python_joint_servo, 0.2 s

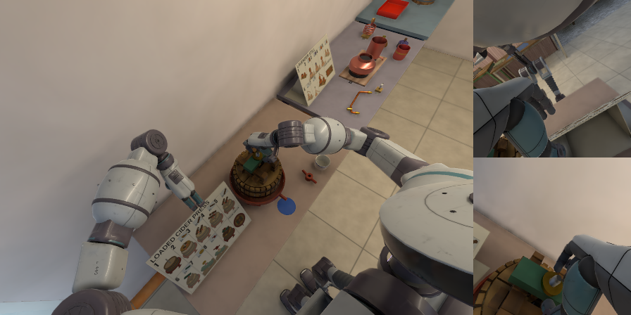R joints 63 39 -44 130 35 -97 49, 614 -99 292, 0 0 -100, 99 17 0, 37, tips 22 19 142, 23 97 143, 9 55 92. L joints 114 47 -95 93 124 -108 -120, 620 252 353, -1 0 -100, 98 18 -1, 61, tips 22 -17 153, 30 -99 155, 6 -99 155. Torso joints 493. Base. Camera 244 264 1104, 44 -30 -85, -64 -77 -6
right.servo_j([1.105, 0.684, -0.764, 2.261, 0.613, -1.692, 0.855])
right.gripper.move(0.037)
right.move_thumb(0.022, 0.019, 0.142)
right.move_index(0.023, 0.097, 0.143)
right.move_middle(0.009, 0.055, 0.092)
left.servo_j([1.995, 0.827, -1.658, 1.623, 2.156, -1.883, -2.096])
left.gripper.move(0.061)
left.move_thumb(0.022, -0.017, 0.153)
left.move_index(0.030, -0.099, 0.155)
left.move_middle(0.006, -0.099, 0.155)
torso.move(0.493)
base.move(0.000, 0.000, 0.000)

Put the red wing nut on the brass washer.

right.servo_j([1.106, 0.684, -0.763, 2.262, 0.614, -1.694, 0.856])
right.gripper.move(0.036)
right.move_thumb(0.023, 0.019, 0.142)
right.move_index(0.022, 0.097, 0.143)
right.move_middle(0.009, 0.054, 0.093)
left.gripper.move(0.062)
left.move_index(0.030, -0.099, 0.154)
